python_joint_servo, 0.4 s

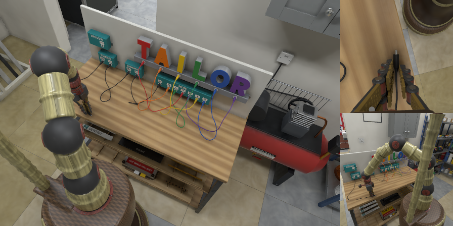R joints -42 12 43 90 -7 40 151, 419 322 21, -1 -12 -99, -97 22 -2, 11. Torso joints 211. Base. Camera -144 -344 1164, 55 17 -82, 41 -91 9
arm.servo_j([-0.738, 0.210, 0.753, 1.568, -0.129, 0.702, 2.638])
arm.gripper.move(0.011)
torso.move(0.211)
base.move(0.000, 0.000, 0.000)

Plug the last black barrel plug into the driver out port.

arm.servo_j([-0.737, 0.178, 0.728, 1.581, -0.116, 0.755, 2.587])
arm.gripper.move(0.000)
